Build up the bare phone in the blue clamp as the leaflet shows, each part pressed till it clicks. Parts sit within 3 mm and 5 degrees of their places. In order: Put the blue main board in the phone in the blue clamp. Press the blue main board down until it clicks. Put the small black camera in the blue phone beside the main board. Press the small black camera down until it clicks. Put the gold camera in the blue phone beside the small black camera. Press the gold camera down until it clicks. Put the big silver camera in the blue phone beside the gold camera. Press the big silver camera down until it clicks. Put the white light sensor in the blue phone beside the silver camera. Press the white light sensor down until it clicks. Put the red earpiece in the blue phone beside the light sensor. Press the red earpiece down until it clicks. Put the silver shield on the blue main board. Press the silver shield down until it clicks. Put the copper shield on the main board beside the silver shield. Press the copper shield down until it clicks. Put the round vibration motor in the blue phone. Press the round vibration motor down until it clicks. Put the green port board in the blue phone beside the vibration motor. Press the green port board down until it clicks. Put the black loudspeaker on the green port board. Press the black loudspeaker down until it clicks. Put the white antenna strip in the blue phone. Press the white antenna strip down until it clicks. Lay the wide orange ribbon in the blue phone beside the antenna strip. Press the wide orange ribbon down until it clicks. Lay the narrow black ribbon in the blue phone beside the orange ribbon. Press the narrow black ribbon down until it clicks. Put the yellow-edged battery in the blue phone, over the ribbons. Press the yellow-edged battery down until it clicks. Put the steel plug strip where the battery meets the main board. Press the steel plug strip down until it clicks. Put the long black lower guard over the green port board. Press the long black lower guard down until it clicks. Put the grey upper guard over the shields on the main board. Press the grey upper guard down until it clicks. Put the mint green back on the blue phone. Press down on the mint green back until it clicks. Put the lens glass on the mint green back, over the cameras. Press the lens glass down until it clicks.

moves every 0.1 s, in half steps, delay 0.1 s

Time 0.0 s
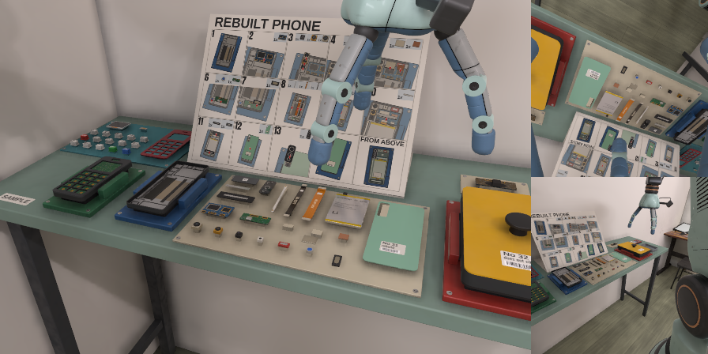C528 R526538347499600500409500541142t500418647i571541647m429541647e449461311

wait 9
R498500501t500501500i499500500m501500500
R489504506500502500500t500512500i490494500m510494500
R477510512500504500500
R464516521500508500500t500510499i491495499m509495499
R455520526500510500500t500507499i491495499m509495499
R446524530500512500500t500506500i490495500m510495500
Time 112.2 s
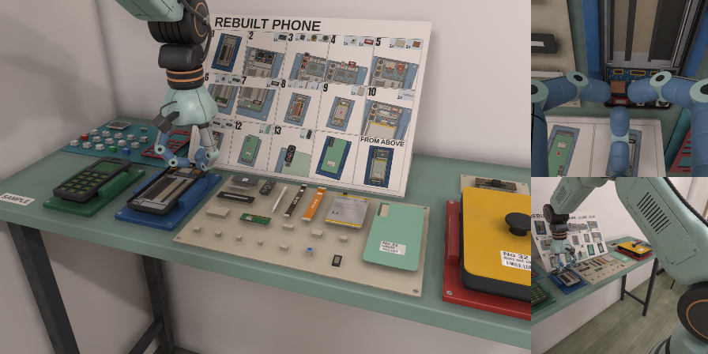C528 R465588427500600500435500576018t500483632i515508632m485509632e444485353

R500494500500534500500
R500494500500534500500
R502494499500534500500
R502494499500532500500
R503494501500532500500
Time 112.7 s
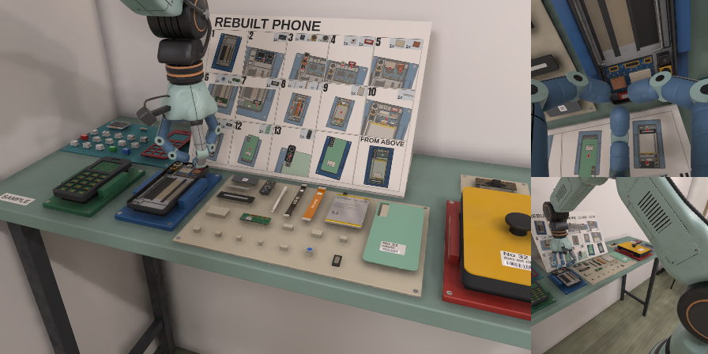C528 R465586427500600500463500593018t500483632i515508632m485509632e444484353

R504496503500534500500
R503498501500526500500
R500500500500512500500
hold
hold
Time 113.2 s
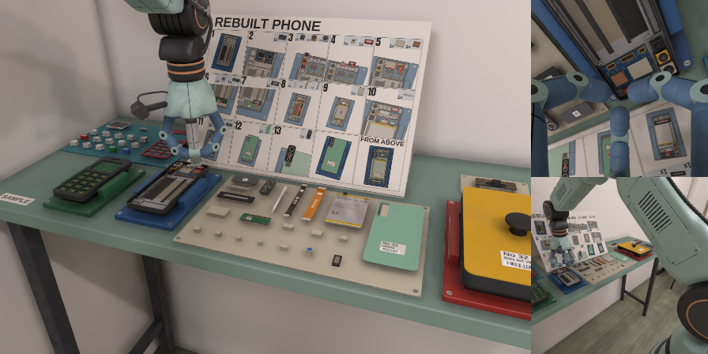C528 R465586427500600500483500599018t500483632i515508632m485509632e444484353

R500500500
R500502500t500505500i496498500m504497500
R500506500
R499510498t500505500i496498500
R499512498t500504500i496498500m504498500
R500512500t500504500i496498500m504498500
R500512500t500504500i496498500m504498500
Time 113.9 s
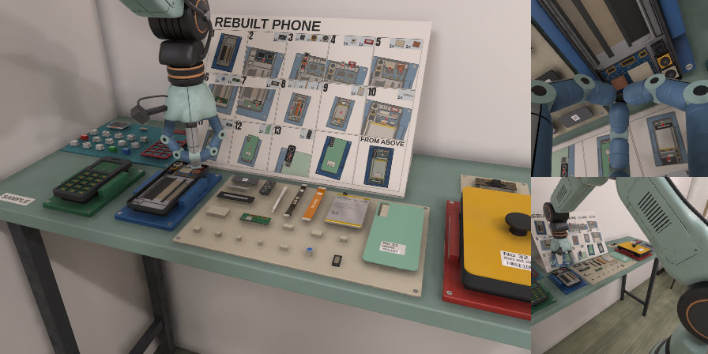C528 R465587427500600500483500599008t500489632i510506633m489506632e444484353

R500510500t500504500i496497500m504498500
R500510500t500505500i496497500m504498500
R499510498t500501499i498499499m502499499
R500512500t500503498i496497497m504498497
R500512500i495497497m504497497
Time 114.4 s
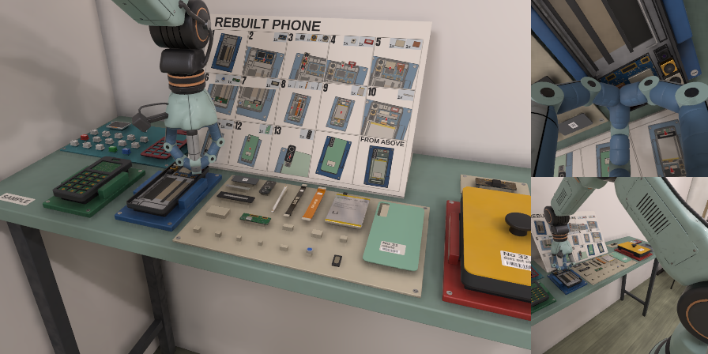C528 R465591427500600500483500599000t500493634i507504634m493504634e444485354

R500512500
R500514500t500504498i494497497m505497497
R502516499t500507496i491495494m508495494
R502522499t500508495i489494492m510494492
R502526499
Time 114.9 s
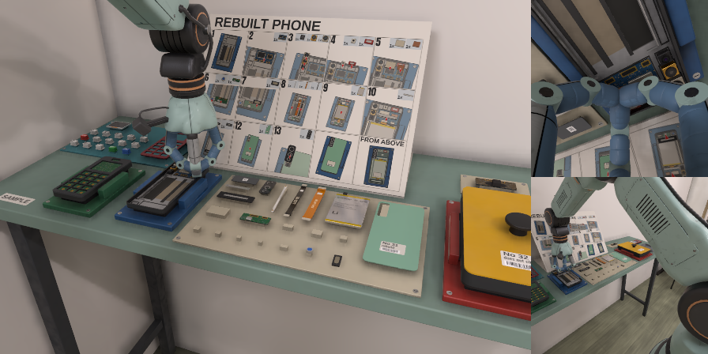C528 R465592427500600500483500599000t500493633i507504633m493504633e444486354

R501530497
R501502502500500500500
R502502499498500501500i490494494
R502504499
hold
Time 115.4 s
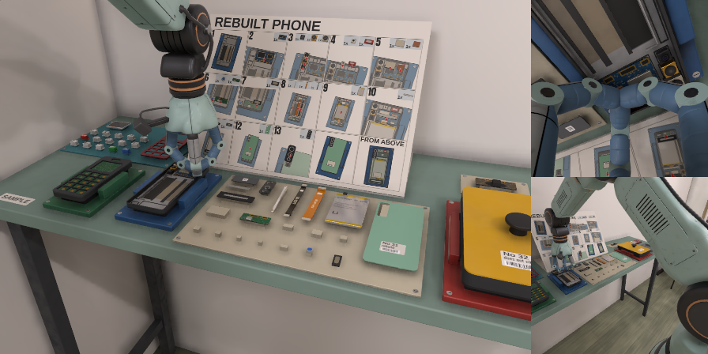C528 R465592427500600501483499599000t500494632i506504632m494504632e444486354

hold
hold
R501502497
R501492497t500505497i492495495m507495495
R501480497t500501499i497498498m503498498
R499482498t500501499m503498498
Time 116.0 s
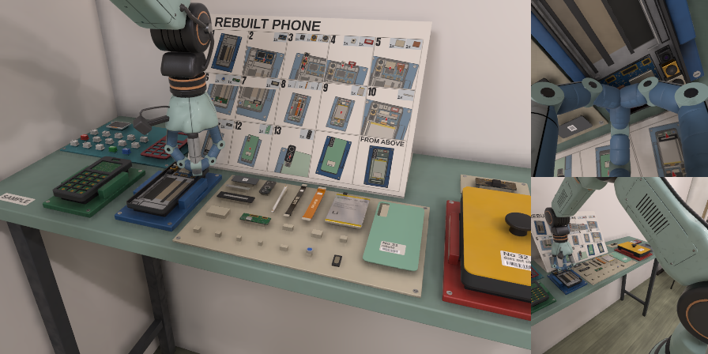C528 R465591427500600500483500599000t500494632i506504633m494504632e445486354

hold
hold
Ri497499498
R502498499m503499498
R508490494t500499499i499500498m501500498
R516480483t500495500i503503499m496502499
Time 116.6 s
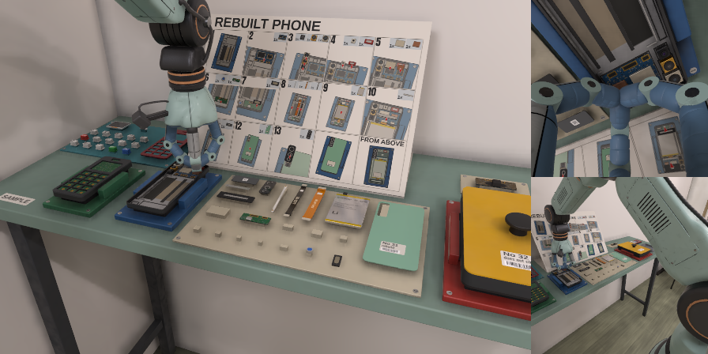C528 R466589426500600500483500599000t500493632i507504633m493504633e444485353

R533484463t500492501i506504500m494504500
R551492442t500493501
R563498427
R571500419t500499500
R572500418m499500500
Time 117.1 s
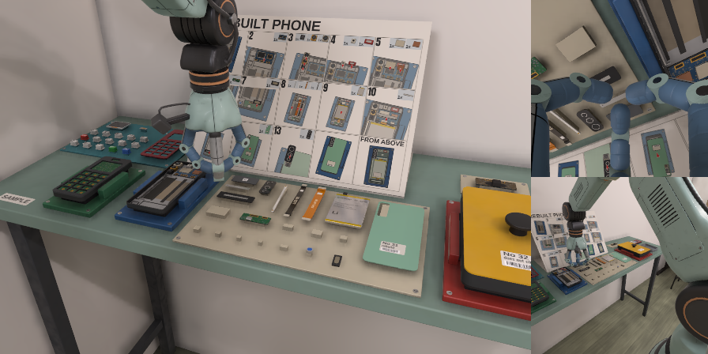C528 R478586412500600501483499599014t500485633i512508633m488508633e448478345

R573500419
R572500418t500501500i500499500m500499500
R572500418499498498500
R570500421
R563500427497500499500
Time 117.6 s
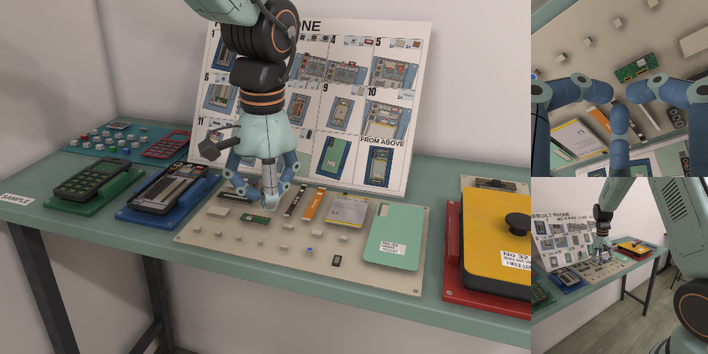C528 R498586390500600501482499598013t500485633i513507633m487507633e454473335

R556500438
R545500448
R533500460
R524500472
R513500486
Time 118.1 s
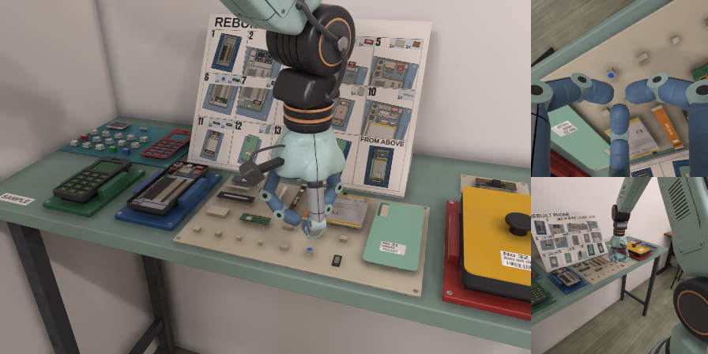C528 R511586375500600500482500598013t500486633i513507633m487507633e458472329

hold
hold
hold
hold
R500512500
R500524500
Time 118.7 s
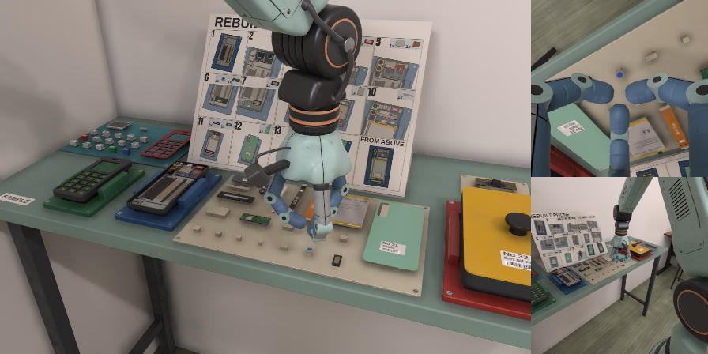C528 R512586374500600500482500598013t500486633i513507633m487507633e459472329

R500532500
R499536498
R499532498
R500522500
hold
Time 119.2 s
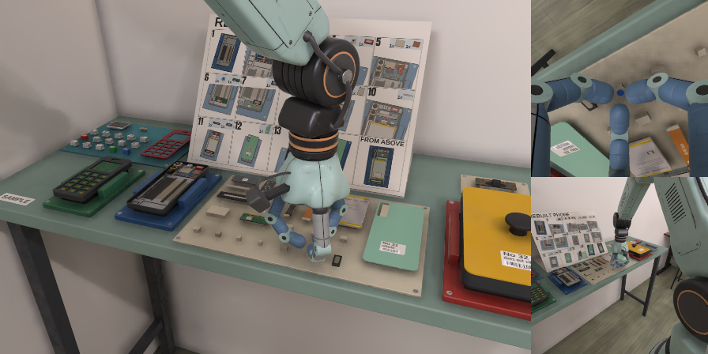C528 R512595374500600500482500598013t500486633i513507633m487507633e462475331

R500502500
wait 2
Rt500505500i495497500m504497500
hold
Rt500505500i495497500m504498500
Rt500505500i495497500m505498500
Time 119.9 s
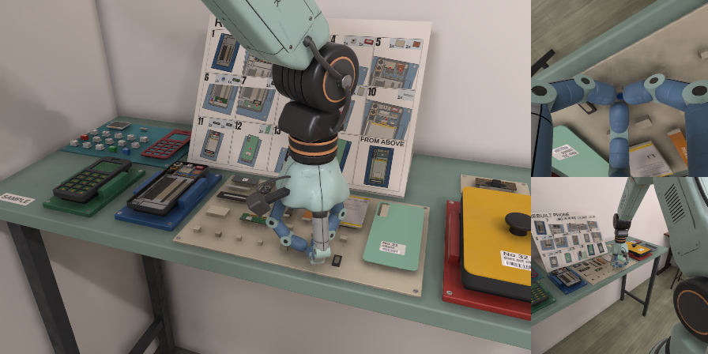C528 R512596374500600500482500598006t500489633i510506633m490506633e462475332

Rt500501499i499499499m501500499
R500502500t500501498i498499497m502499497
hold
hold
Ri498499499m502499499
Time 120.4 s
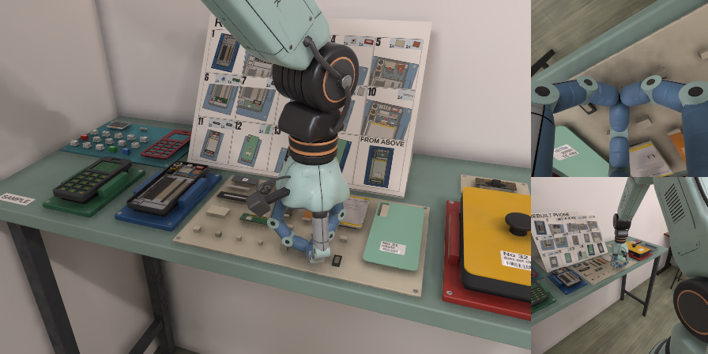C528 R512596374500600500482500598004t500490633i508505633m490505633e462475332

hold
hold
R498484501
R493466504
R469460514
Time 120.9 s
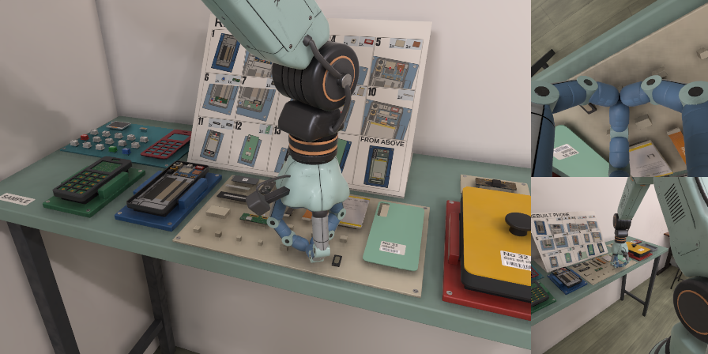C528 R512594374500600500482500598005t500490633i508505633m490505633e462475331

R441466526
R418480533
R405492538
R399498541
R399500541
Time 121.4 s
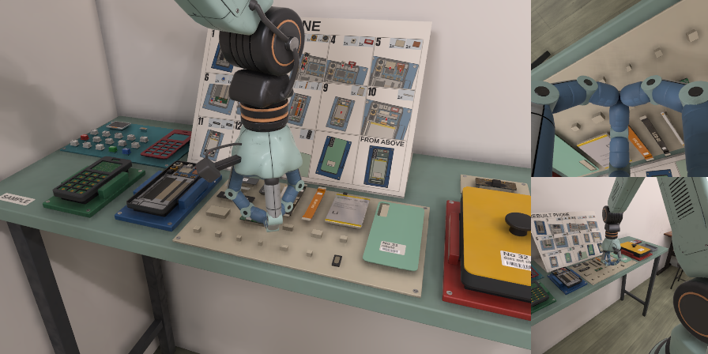C528 R495587381500600500482501598005t500490633i508505633m490505633e451469330

R401502540
R401500540
R399500541
R399500541
R405500538
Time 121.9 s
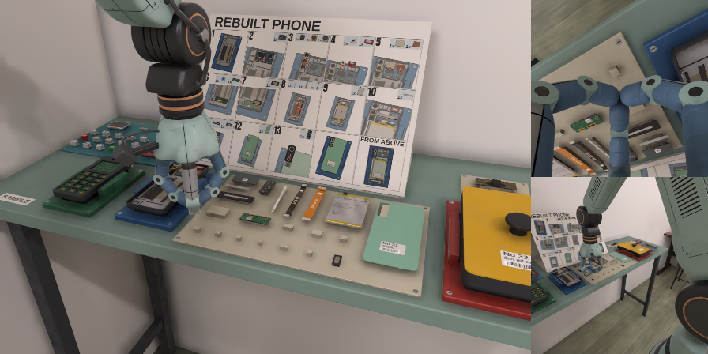C528 R467587392501600499482501598004t500490633i508505633m490505633e441467332

R415502535
R427506529
R442510523m503498498
R467516515
R487520505
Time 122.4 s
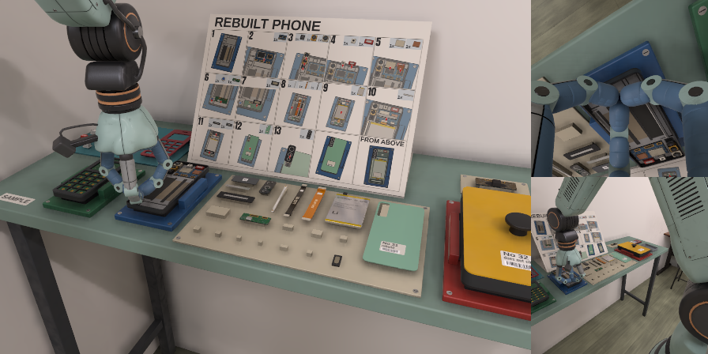C528 R445588401501600499482501598004t500490633i508505633m490505633e435468336

R496514502
hold
hold
Rm502499499
Rt500501500i499500500m501500500
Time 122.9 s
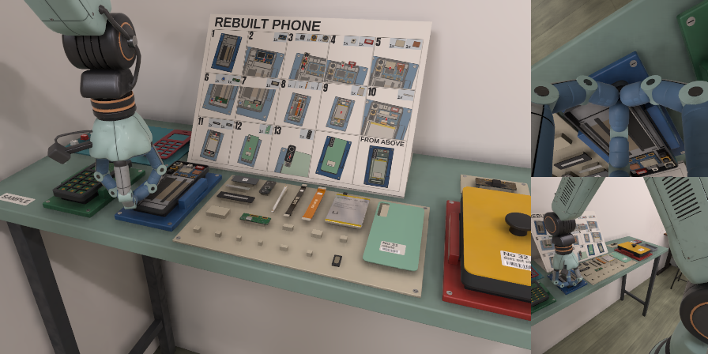C528 R443591401500600500482500598004t500490633i508505633m490505633e435470338

Rt500499500i501501500m499501500
Rt500496500i503502500m497502500
Rt500495500i504502500m496502500
Rm497501500
hold
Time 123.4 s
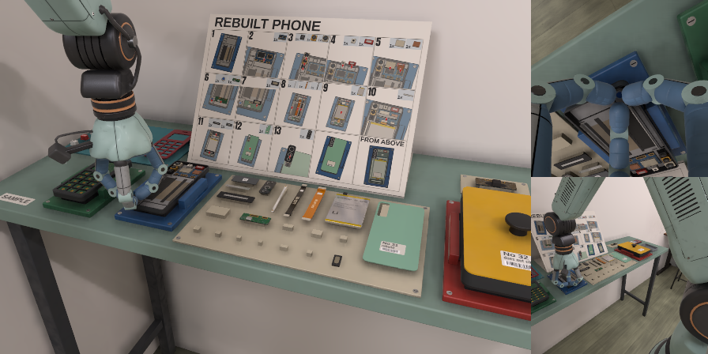C528 R443591401500600500482500598010t500487633i510506633m488507633e435470338

hold
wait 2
R500492500t500488500i511506500m490506500
R499482498t500481503i521512507m480512507
R495470496499500503500t500478511i524514514m477514514
R488464490495500507500t500482512i518511512m482511512
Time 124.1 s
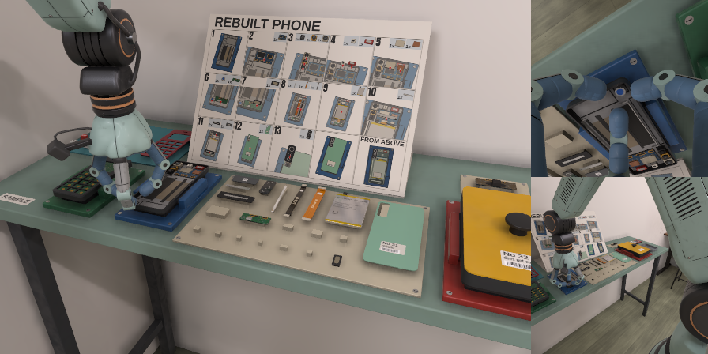C528 R443589401500600500482500598033t500475634i521512635m479512634e434469337

R479472481488500515500t500489509
R471484474483500520500m497502502
R473494478485500519500
R480500483489500513500
R489500492495500507500t500498500
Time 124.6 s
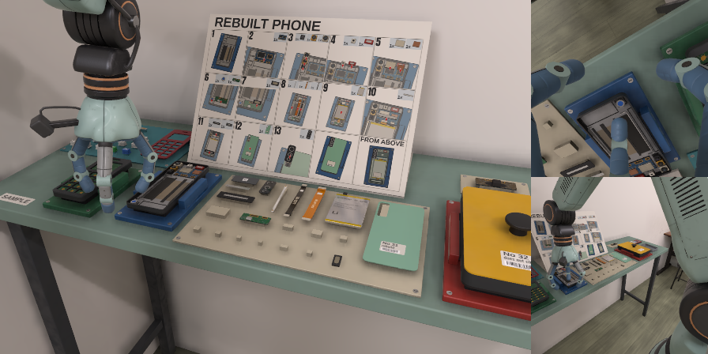C528 R437583396487599489482508598073t500457647i539522646m461523647e435468335

R496500497
hold
hold
hold
R500506500
R500510500
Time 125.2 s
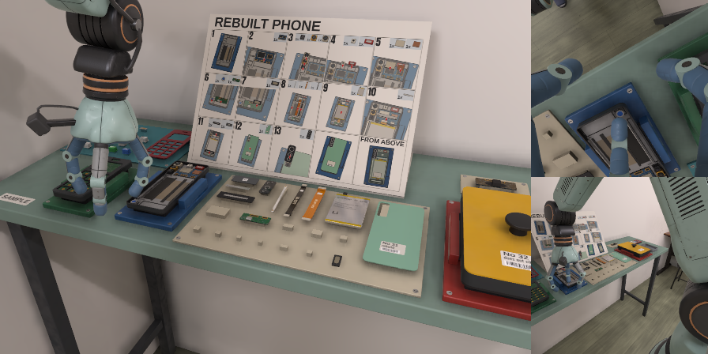C528 R436583395484598487482510598074t500455647i539522646m461523647e435468335

R500510500498502501500
R500512500
R500512500
R500512500
R499514498
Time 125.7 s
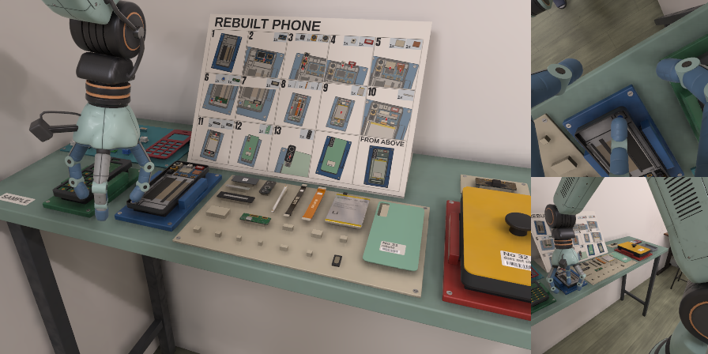C528 R436585395484598487482510598073t500455647i539522646m461522646e435469337

R499518498
R496520497
R495522496m497502502
R495526496m496502503
R498500501498500501500m495503504
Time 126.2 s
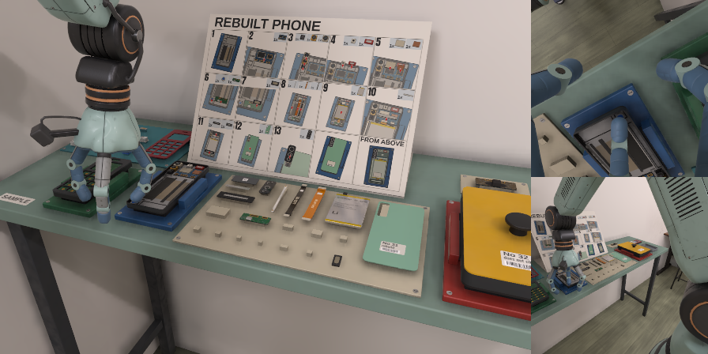C528 R436587395485598489483509598072t500455647i539522646m464521644e435469337

R498498501
Rm494503503
hold
Rm496503502
hold
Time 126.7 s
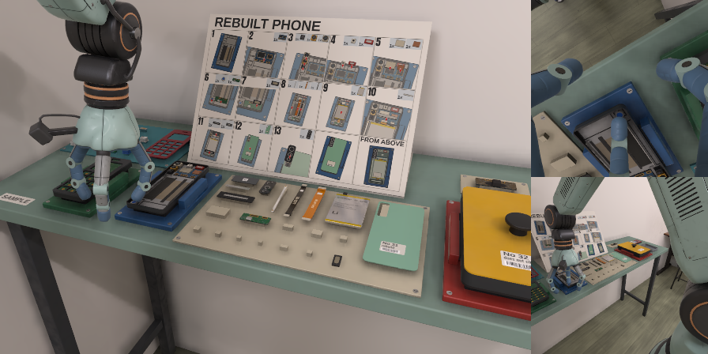C528 R436586396486598489483508598073t500455647i539523646m462522647e435469337

R499500498m495503502
R499488498
R500484500m495503501
R501488502m500500499
R500496500m503498498
hold
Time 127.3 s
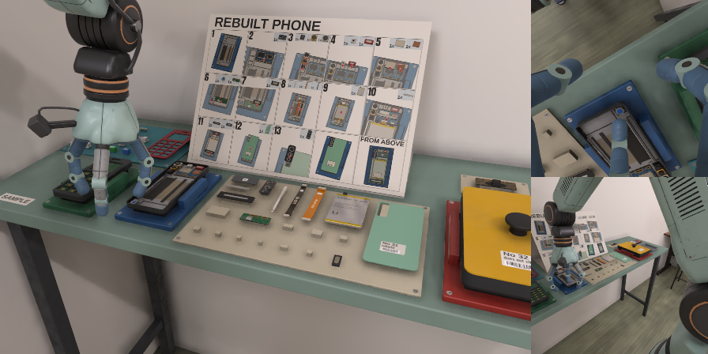C528 R436583396485598488483509598076t500455647i539523646m458525649e435468336

Rm502499499
R504496500502500499500
R511488499504500495500
R520482499510500488500
R530484501513500482500
